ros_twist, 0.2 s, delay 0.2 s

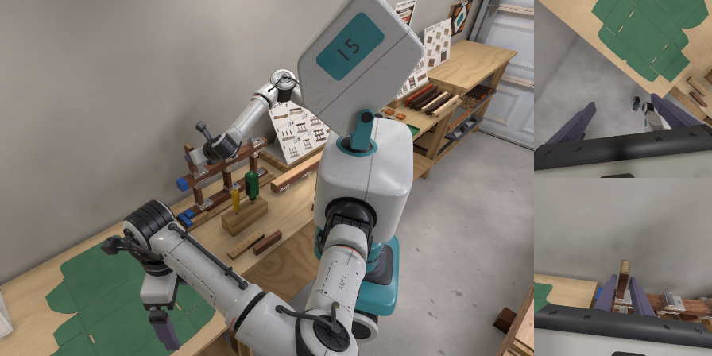R 632 -108 318, 73 -39 -56, -48 -88 0, 31. L 346 455 383, 0 0 -100, 33 -94 0, 128. Base. Camera 63 718 1020, 25 -72 -64, -95 -32 -1

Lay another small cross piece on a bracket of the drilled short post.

right_twist: {linear: {x: -0.125, y: 0.067, z: 0.079}, angular: {x: -0.10, y: 0.10, z: 0.03}}
right_gripper: {position: 0.031}
left_twist: {linear: {x: 0.000, y: 0.000, z: 0.000}, angular: {x: 0.00, y: 0.00, z: 0.00}}
left_gripper: {position: 0.128}
cmd_vel: {linear: {x: 0.000, y: 0.000}, angular: {z: 0.00}}
